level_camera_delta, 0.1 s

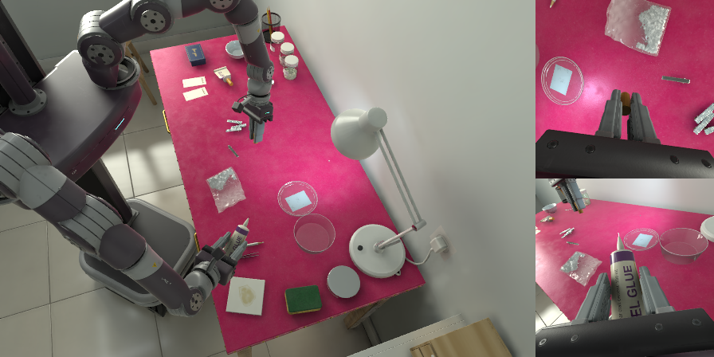R -58 964 392, 45 41 79, 87 -1 -49, 41. L -7 976 759, -5 93 -36, -59 27 76, 14. Camera 1113, 3 85 52, 100 -3 0

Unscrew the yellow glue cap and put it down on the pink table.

R506512467492516507499 L514523538515511492486
